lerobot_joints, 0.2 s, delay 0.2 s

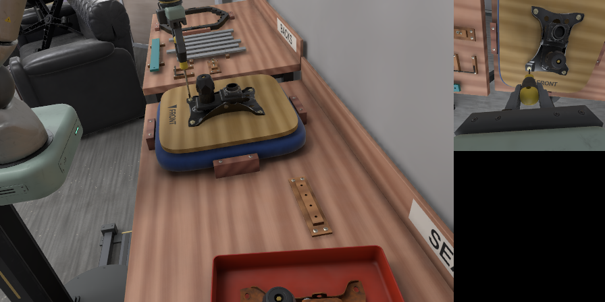R joints -10 31 36 101 -21 55 -137, 449 309 261, 0 0 -100, 20 -98 0, 31. Torso joints 557. Base. Camera 492 -770 624, 4 81 -58, 99 -13 -11
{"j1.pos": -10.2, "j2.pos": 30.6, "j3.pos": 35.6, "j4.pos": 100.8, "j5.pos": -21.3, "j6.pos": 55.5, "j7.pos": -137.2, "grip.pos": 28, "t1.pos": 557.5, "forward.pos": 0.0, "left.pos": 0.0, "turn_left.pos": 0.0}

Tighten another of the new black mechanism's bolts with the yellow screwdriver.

{"j1.pos": -6.5, "j2.pos": 32.7, "j3.pos": 40.8, "j4.pos": 101.1, "j5.pos": -25.6, "j6.pos": 55.7, "j7.pos": -164.2, "grip.pos": 20, "t1.pos": 556.7, "forward.pos": 0.0, "left.pos": -0.2, "turn_left.pos": 0.0}
